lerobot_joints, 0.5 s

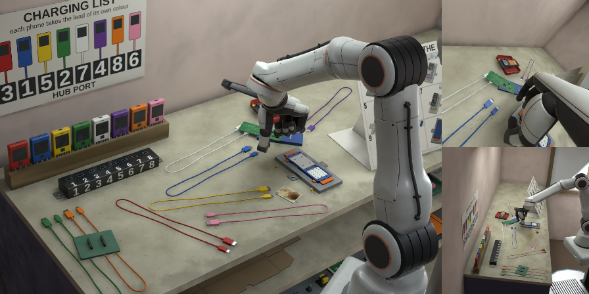R joints 26 14 113 -62 53 80, 513 -338 48, -1 1 -100, 5 -100 -1, 29, tips 23 32 155, 23 101 156, 9 62 105, -14 57 94, -30 56 81. Torso joints 422. Camera -144 1156 1139, 39 -72 -57, -85 -52 8
{"j1.pos": 25.9, "j2.pos": 14.0, "j3.pos": 112.9, "j4.pos": -62.0, "j5.pos": 52.7, "j6.pos": 79.9, "grip.pos": 21, "thumb_x.pos": 23.3, "thumb_y.pos": 31.7, "thumb_z.pos": 154.9, "index_x.pos": 23.2, "index_y.pos": 101.3, "index_z.pos": 156.2, "middle_x.pos": 8.8, "middle_y.pos": 61.8, "middle_z.pos": 104.9, "ring_x.pos": -13.9, "ring_y.pos": 56.9, "ring_z.pos": 93.6, "little_x.pos": -30.2, "little_y.pos": 55.9, "little_z.pos": 81.4, "t1.pos": 421.6}

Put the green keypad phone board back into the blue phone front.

{"j1.pos": 29.6, "j2.pos": 26.7, "j3.pos": 97.1, "j4.pos": -59.7, "j5.pos": 48.2, "j6.pos": 71.9, "grip.pos": 21, "thumb_x.pos": 22.6, "thumb_y.pos": 31.1, "thumb_z.pos": 154.9, "index_x.pos": 22.7, "index_y.pos": 101.8, "index_z.pos": 156.2, "middle_x.pos": 8.8, "middle_y.pos": 61.8, "middle_z.pos": 104.8, "ring_x.pos": -13.9, "ring_y.pos": 57.0, "ring_z.pos": 93.1, "little_x.pos": -30.0, "little_y.pos": 55.9, "little_z.pos": 83.3, "t1.pos": 421.6}
